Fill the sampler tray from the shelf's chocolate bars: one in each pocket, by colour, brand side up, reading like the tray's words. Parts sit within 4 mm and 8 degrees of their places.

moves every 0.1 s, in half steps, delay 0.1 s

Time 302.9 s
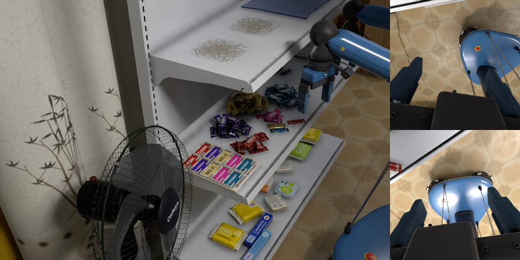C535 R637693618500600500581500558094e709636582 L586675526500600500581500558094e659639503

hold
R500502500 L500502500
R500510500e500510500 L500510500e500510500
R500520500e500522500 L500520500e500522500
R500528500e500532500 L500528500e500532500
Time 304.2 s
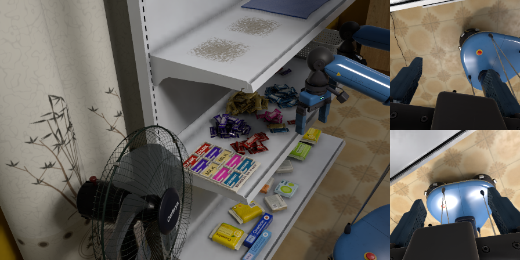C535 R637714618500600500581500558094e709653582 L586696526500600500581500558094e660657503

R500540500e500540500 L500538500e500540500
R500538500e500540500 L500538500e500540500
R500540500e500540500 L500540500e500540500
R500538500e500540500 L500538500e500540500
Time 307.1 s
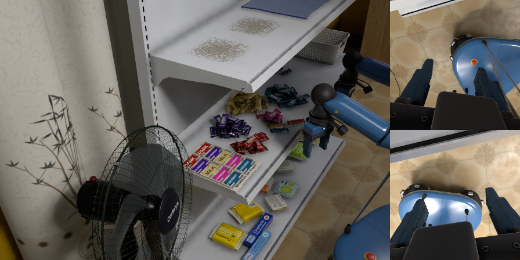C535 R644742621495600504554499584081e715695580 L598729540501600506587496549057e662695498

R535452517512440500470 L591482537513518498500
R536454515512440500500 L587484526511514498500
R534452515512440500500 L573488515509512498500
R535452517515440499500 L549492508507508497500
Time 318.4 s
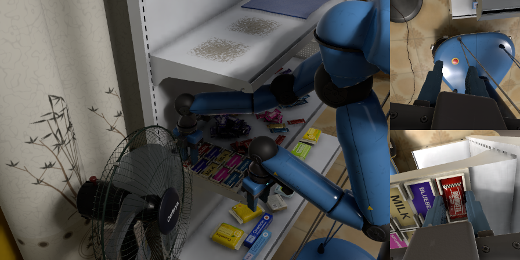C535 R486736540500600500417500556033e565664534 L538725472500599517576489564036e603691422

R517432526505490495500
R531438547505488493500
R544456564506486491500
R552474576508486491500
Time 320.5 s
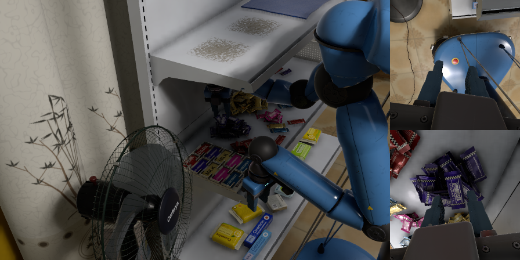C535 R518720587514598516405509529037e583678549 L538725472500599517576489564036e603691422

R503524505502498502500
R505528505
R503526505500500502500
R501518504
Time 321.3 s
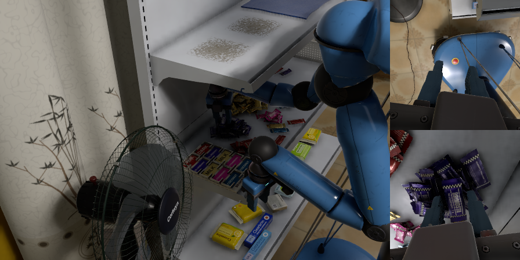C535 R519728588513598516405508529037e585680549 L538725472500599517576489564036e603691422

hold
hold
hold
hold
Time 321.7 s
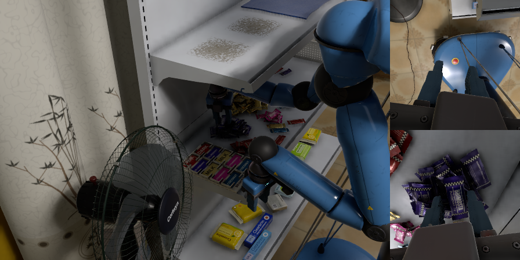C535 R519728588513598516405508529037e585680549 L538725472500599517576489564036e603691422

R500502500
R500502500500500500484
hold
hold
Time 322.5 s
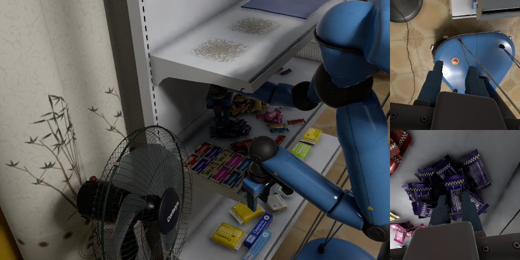C535 R519728588513598516405508529021e585680549 L538725472500599517576489564036e603691422

hold
hold
R500496500
R500492500500500500516
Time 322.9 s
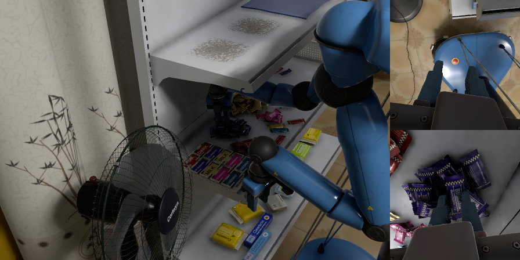C535 R519728588513598516405508529021e585680549 L538725472500599517576489564036e603691422

R494492499495504493500
R491496496493506486500
R493496496494504489500
hold
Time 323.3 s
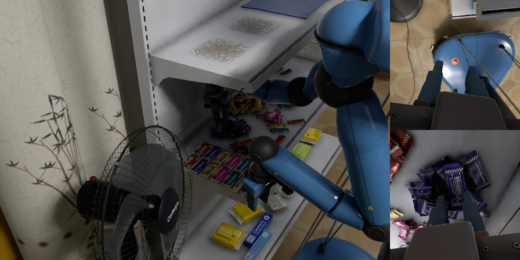C535 R518727588519597512406515531032e581676551 L538724472500599517576489564036e603691422

hold
hold
R502500500
hold
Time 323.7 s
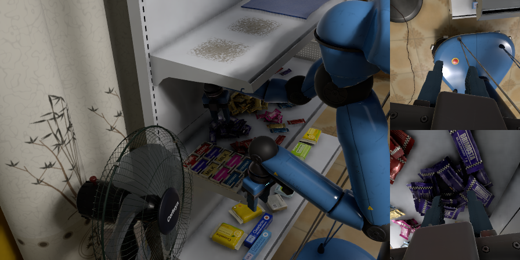C535 R518727588520597511406516531037e580675551 L538724472500599517576489564036e603691422

hold
hold
hold
R498486500
R491476492500498502500
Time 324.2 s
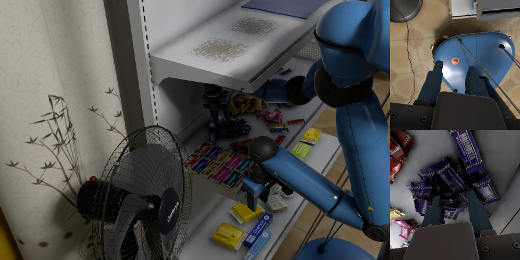C535 R518727588520597511406516531037e580675551 L538725472500599517576489564036e603691422

R474472466500482510500
R461482441501466516500
R458518434504458519500
R464550446504458519500
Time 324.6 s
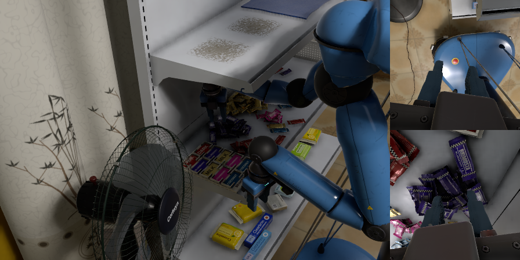C535 R513722581512598514402509518037e581677547 L538725472500599517576489564036e603691422

R479546471502474513500
R493526495
R500512502
hold
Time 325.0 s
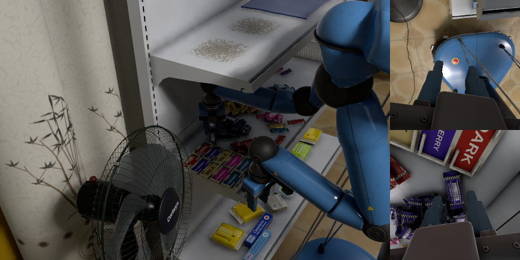C535 R508730574500599517400500499037e584681543 L538724472500599517576489564036e603691422

hold
hold
R500516502
R501532504498500500500
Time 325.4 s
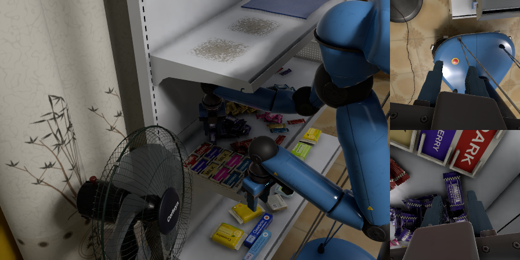C535 R508731574500599517400500499037e585681543 L538725472500599517576489564036e603691422

R501530504496502497500
R499520504
R500514502
R502514500
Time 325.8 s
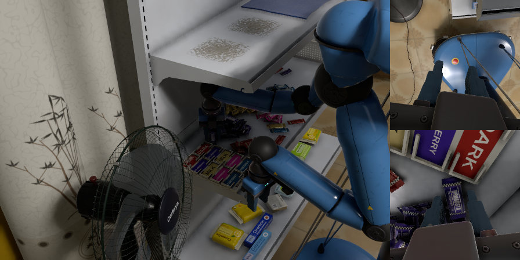C535 R508737575501599515400501500037e584680544 L538725472500599517576489564036e603691422

R502508500
hold
hold
R500500500500500500484
hold
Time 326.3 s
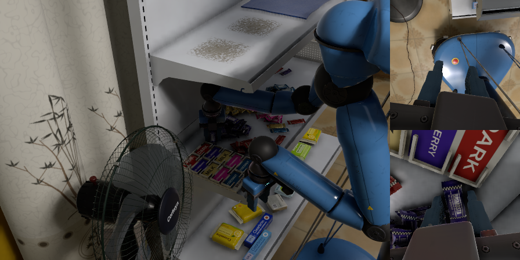C535 R508739575501599515400501500037e584680544 L538725472500599517576489564036e603691422

hold
hold
hold
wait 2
R500498500500500500490
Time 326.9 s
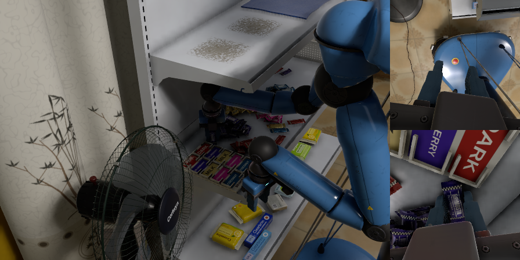C535 R508739575501599515400501500027e584680544 L538725472500599517576489564036e603691422

hold
hold
R500500500
R500494500
R500482498
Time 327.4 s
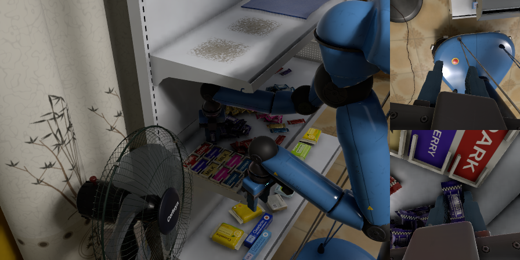C535 R508739575501599515400501500027e584680544 L538725472500599517576489564036e603691422

R499464494500502502500
R496446487498508502500
R490444467496520501500
R482456437493530503500
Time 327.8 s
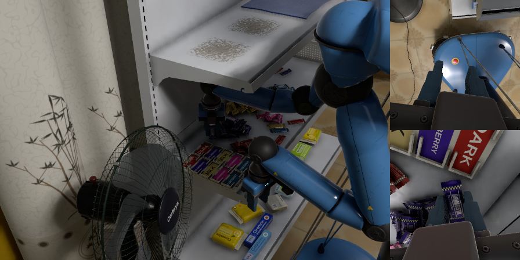C535 R507730573500599514400500504027e584680543 L538725472500599517576489564036e603691422

R477474414491534504500
R472488405491536504500
R471496402491536504500
R469500400489534504500
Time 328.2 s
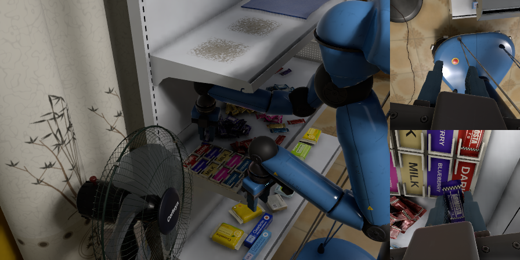C535 R502725554500600508405498530027e580678538 L538725472500599517576489564036e603691422

R472512407489534502500
R475532420491534502500
R485540444493528503500
R493528476496514501500
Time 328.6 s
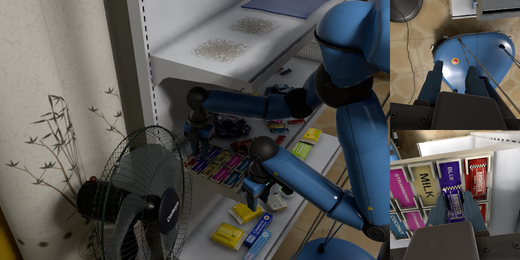C535 R496730535500600502416499554027e576676532 L538725472500599517576489564036e603691422

R499514496
hold
hold
hold
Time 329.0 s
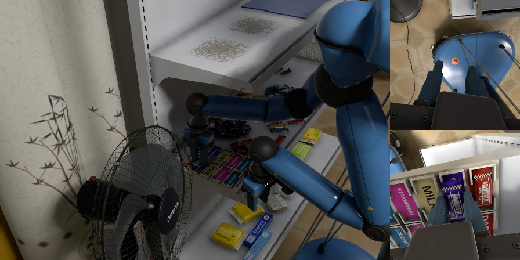C535 R496732533500600500418499557027e576675531 L538725472500599517576489564036e603691422

hold
R498504502
R498510502
R498512502
R500512500
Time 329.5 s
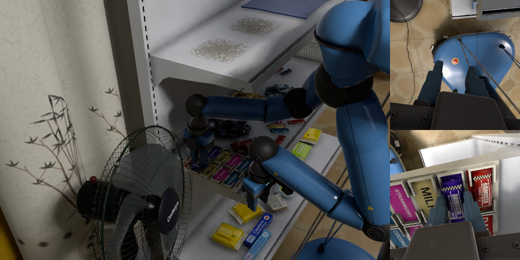C535 R495734533500600500418499557027e575675531 L538725472500599517576489564036e603691422

R500512500
R500510500
R500508500
R500506500498500500510
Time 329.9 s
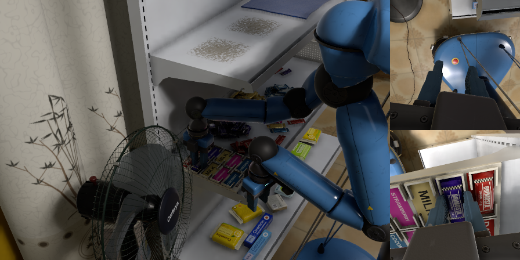C535 R495736533500600501418499557027e575675531 L538725472500599517576489564036e603691422

R500504500498500500506
R500500500500500500500
hold
hold
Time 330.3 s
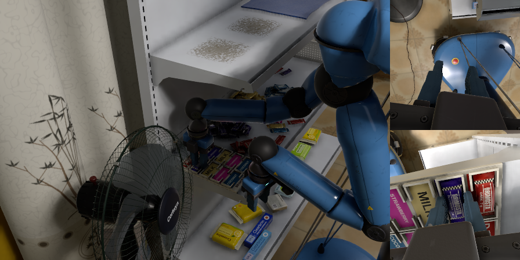C535 R495737533500600500417500557031e575675531 L538725472500599517576489564036e603691422

hold
hold
hold
R502486500
R502472502500504500504
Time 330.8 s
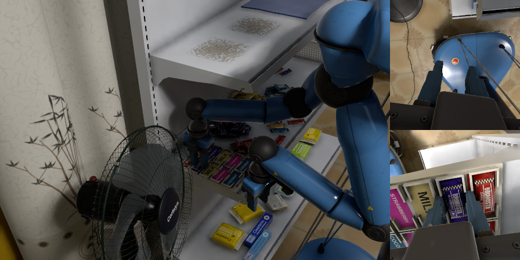C535 R495737533500600500417500557033e575675531 L538725472500599517576489564036e603691422

R506452511501524496500
R514436523501546494500
R519440536504556493500
R527458548504560491500
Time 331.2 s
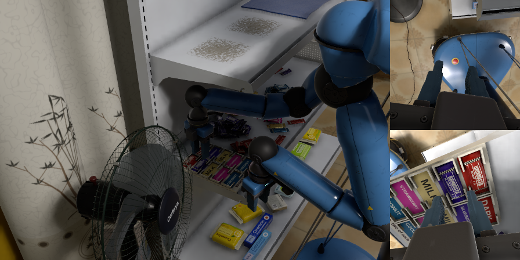C535 R497726537502600500433501574037e575675532 L538725472500599517576489564036e603691422

R531476561506560491500
R535490570505560493500
R538494573507560495500
R538496575509558498500
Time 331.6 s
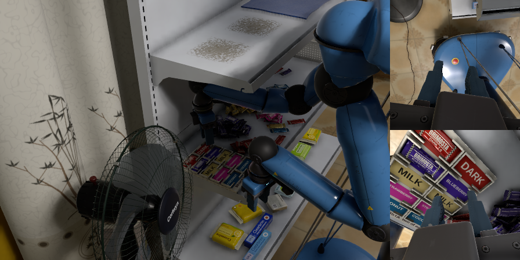C535 R504721551508600502473501596037e577676537 L538725472500599517576489564036e603691422

R536498575508558500500
R536496575510560502500
R536496575512558502500
R536498575512558502500
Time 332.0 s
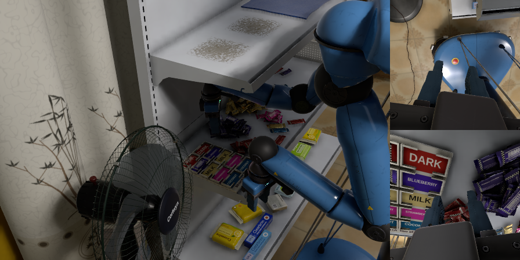C535 R512720567509599504518494598037e581678543 L538725472500599517576489564036e603691422

R534496574512558502500
R536496575512558502500
R536496575514558501500
R535498568512554500500
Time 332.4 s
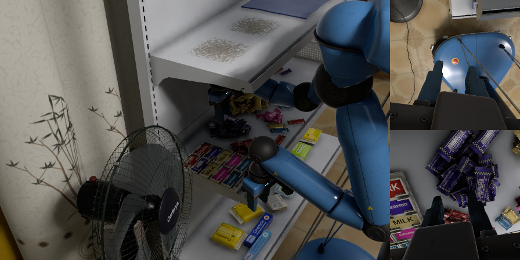C535 R520720584510599509559487580037e586680548 L538725472500599517576489564036e603691422

R524504544507534497500
R513510515501512496500
R504508503499502496500
R500502500500500498500
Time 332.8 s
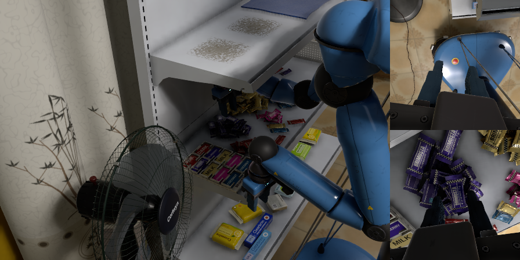C535 R525721592514598510574483565037e587680552 L538725472500599517576489564036e603691422

hold
R500500498
hold
hold
R504508499495502497500
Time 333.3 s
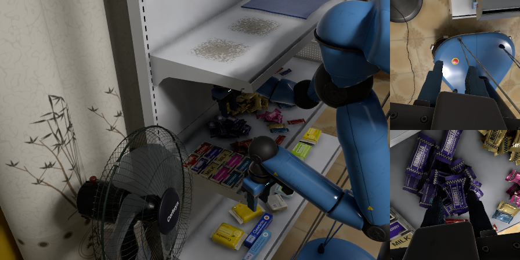C535 R525721591515598510574482565037e587680552 L538725472500599517576489564036e603691422

R508518500489502494500
R511524498487502491500
R513526498487502491500
R508520500491502494500
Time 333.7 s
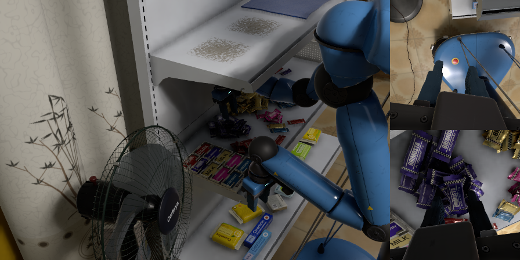C535 R526724591519598504574483565037e586679554 L538725472500599517576489564036e603691422

R504514499496502497500
R504512499
R504510499
hold
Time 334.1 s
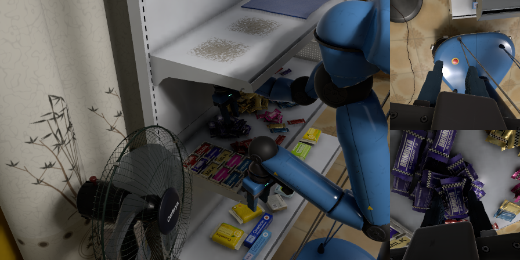C535 R528728591522598500575484565037e585678555 L538725472500599517576489564036e603691422

hold
R500500500500500500484
hold
hold
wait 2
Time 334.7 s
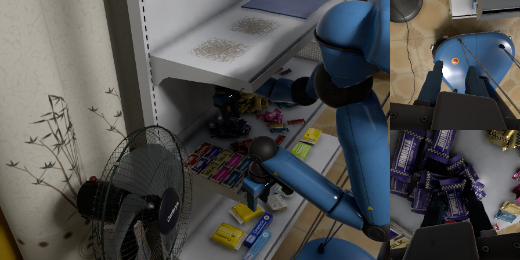C535 R528729591522598500575483565037e586678555 L538725472500599517576489564036e603691422

hold
hold
hold
R498488502505498507490
R492474498507502514500
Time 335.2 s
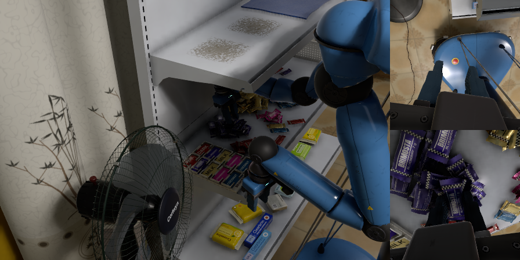C535 R528729591521598500575484565027e586678555 L538725472500599517576489564036e603691422

R486466481509522516500
R477464461509542516500
R471476443507552514500
R467492430502556509500
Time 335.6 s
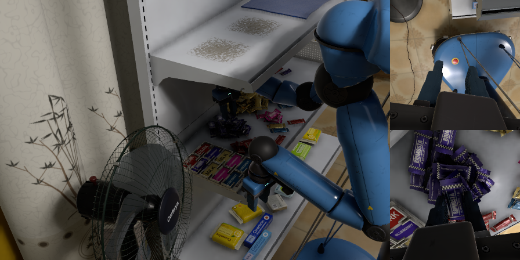C535 R524722585510599504588489546027e588681551 L538724472500599517576489564036e603691422

R466500424499558504500
R464500423499558504500
R466500424500558502500
R466500426502558502500
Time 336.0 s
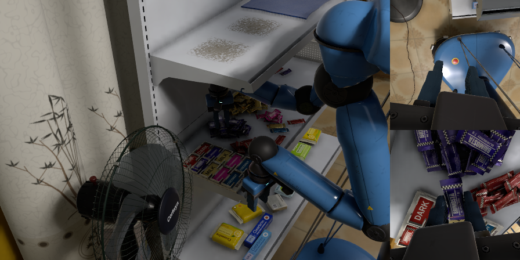C535 R516721569508600501600492504027e586681545 L538725472500599517576489564036e603691422

R467506430501558506500
R468514434502558509500
R476536448502558509500
R482554466500554510500
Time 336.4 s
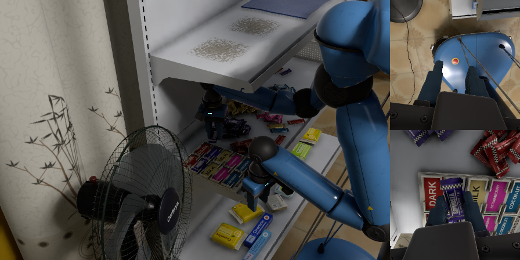C535 R509724554504600500592497461027e584681540 L538725472500599517576489564036e603691422

R491546482498534508500
R497526495
hold
hold
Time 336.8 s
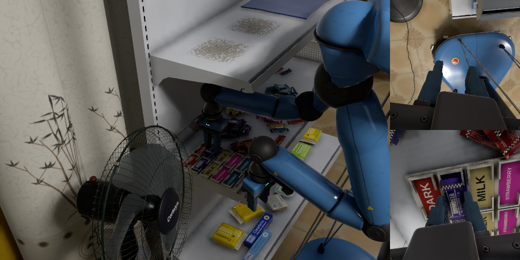C535 R507732551500600499582500443027e586682537 L538725472500599517576489564036e603691422

hold
R500506500
R500510500502500498500
R500514500
R500514500
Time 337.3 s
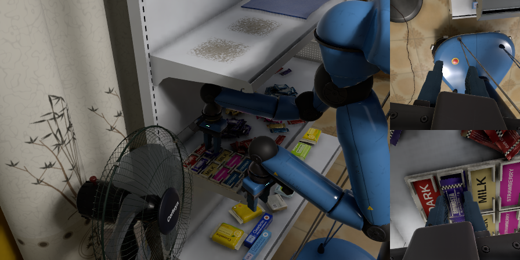C535 R507734551500600500582500443027e586682537 L538725472500599517576489564036e603691422

R500512500
R500510500
R500508500
R500506500500500500510
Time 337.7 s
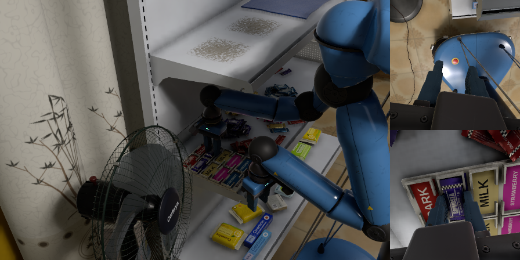C535 R507736551500600500582500443027e586682537 L538725472500599517576489564036e603691422

R500502500500500500506
R500500500
hold
hold
